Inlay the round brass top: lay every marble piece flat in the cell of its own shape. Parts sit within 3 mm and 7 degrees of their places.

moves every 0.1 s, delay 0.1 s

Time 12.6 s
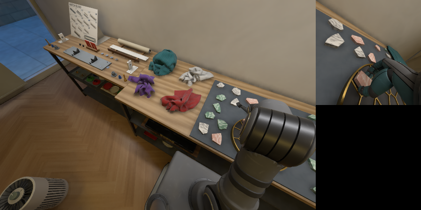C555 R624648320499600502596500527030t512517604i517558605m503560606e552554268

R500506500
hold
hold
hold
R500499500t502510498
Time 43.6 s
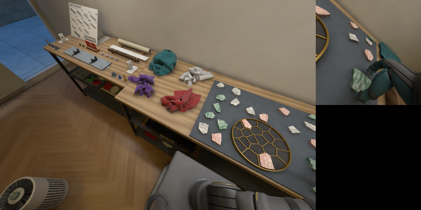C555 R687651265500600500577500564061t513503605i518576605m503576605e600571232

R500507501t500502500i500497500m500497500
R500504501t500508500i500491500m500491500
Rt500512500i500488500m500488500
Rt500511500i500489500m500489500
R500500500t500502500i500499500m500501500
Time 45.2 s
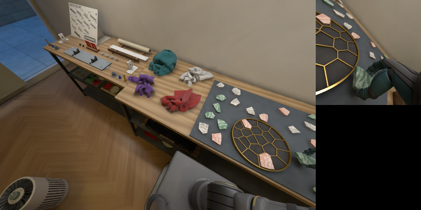C555 R660643275501600500536500593046t513509605i518567606m503568606e587560227

R438493522500466501500
R438494522500466501500
R438494523500465501500
R438495523500465501500
R438495522500466501500
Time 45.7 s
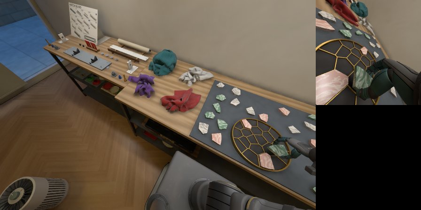C555 R634640284501600499488501599046t513509605i518567606m503568606e579554228

R438496522500466501500
R438496522500466501500
R438496522500466501500
R438496521500466501500
R438497522500466501500
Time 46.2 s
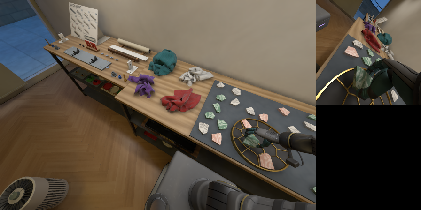C555 R605638294501600500438501579046t513509605i518567606m503568606e572550233

R439497522500466501500e497499510
R439497522500466501500e501501510
R439497521500467501500e505502511
R439498521500467501500
R439499522500467500500
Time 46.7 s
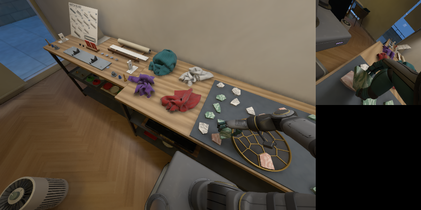C555 R577637304500600499406501535046t513509605i518567606m503568606e573550239

R439499522501466500500
R439499522500466501500
R440500521500467501500
R440501522500467501500
R441502521501468501500
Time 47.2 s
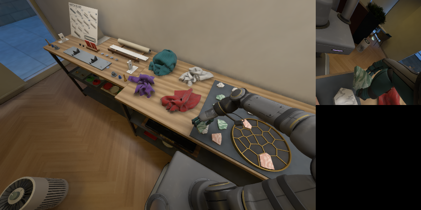C555 R546637315500600499403500476046t513509605i518567606m503568606e579557255

R444503520501470501500
R452505516500474500500
R461506513500479500500
R474507508500486500500
R485506505501492500500
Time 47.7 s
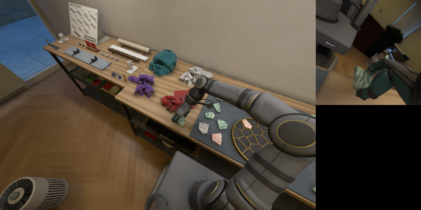C555 R526640322500600499419500442046t513509605i518567606m503568606e576566275

R494504502501496500500
hold
hold
hold
hold
hold
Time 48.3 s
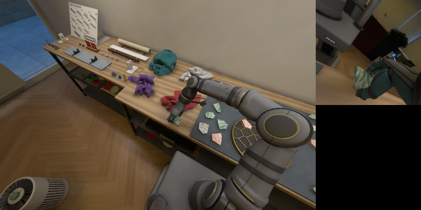C555 R523641323501600500422500438046t513509605i518567606m503568606e575568277

R501498500
hold
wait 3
B500495500
B501486500
B502476500
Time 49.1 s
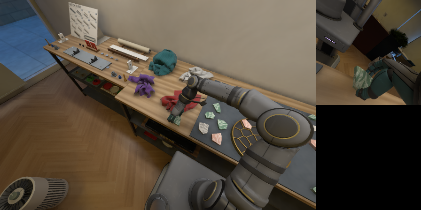C555 R523641323501600500422500438046t513509605i518567606m503568606e577567276

R503498499500500501500 B503467500
B503458499
B503450499
B504444500
B505439500
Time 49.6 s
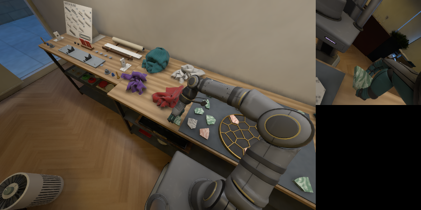C555 R523641323500600500422500438046t513509605i518567606m503568606e576567276

B505435499
B505432499
B505431500
B505431500
B505433499
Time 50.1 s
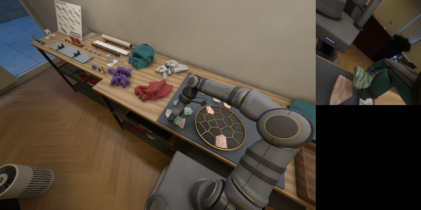C555 R523641323500600500422500438046t513509605i518567606m503568606e575568277

B504437499
B504442500
B504447500
B504454500
B503463500
